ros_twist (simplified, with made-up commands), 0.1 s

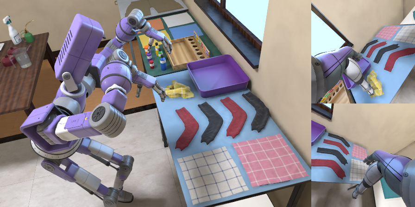R 415 56 1145, 0 0 -100, 100 0 0, 96, tips 15 -12 123, 21 106 124, 4 106 125, -13 107 122. L 380 440 1136, 0 0 -100, -100 0 0, 96, tips 15 12 123, 21 -106 124, 4 -106 125, -13 -107 122. Base. Camera 708 -789 1876, -23 72 -66, 97 20 -13

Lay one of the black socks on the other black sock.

right_twist: {linear: {x: 0.000, y: 0.000, z: 0.000}, angular: {x: 0.00, y: 0.00, z: 0.00}}
right_gripper: {position: 0.096}
right_thumb: {thumb_x: 0.000, thumb_y: 0.000, thumb_z: 0.000}
right_index: {index_x: 0.000, index_y: 0.000, index_z: 0.000}
right_middle: {middle_x: 0.000, middle_y: 0.000, middle_z: 0.000}
right_ring: {ring_x: 0.000, ring_y: 0.000, ring_z: 0.000}
left_twist: {linear: {x: 0.000, y: 0.000, z: 0.000}, angular: {x: 0.00, y: 0.00, z: 0.00}}
left_gripper: {position: 0.096}
left_thumb: {thumb_x: 0.000, thumb_y: 0.000, thumb_z: 0.000}
left_index: {index_x: 0.000, index_y: 0.000, index_z: 0.000}
left_middle: {middle_x: 0.000, middle_y: 0.000, middle_z: 0.000}
left_ring: {ring_x: 0.000, ring_y: 0.000, ring_z: 0.000}
cmd_vel: {linear: {x: 0.242, y: 0.042}, angular: {z: 0.30}}
